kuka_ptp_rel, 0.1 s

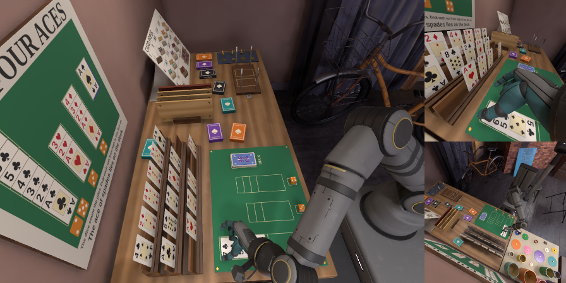R joints 21 43 58 103 91 -81 -7, 548 64 906, 57 0 -82, 0 -100 0, 41, tips 13 2 105, 13 76 106, 5 37 62. Torso joints 494. Base. Camera 560 235 1524, 1 -64 -77, -100 4 -4

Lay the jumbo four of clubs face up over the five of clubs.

PTP_REL {A1 -1.42, A2 1.02, A3 -1.18, A4 -2.14, A5 -4.82, A6 0.13, A7 3.50}
GRIP(39.3)
SET_thumb({thumb_x 0.0, thumb_y 4.5, thumb_z 0.0})
SET_index({index_x 0.2, index_y -5.6, index_z 0.0})
SET_middle({middle_x 1.0, middle_y 0.0, middle_z -1.3})
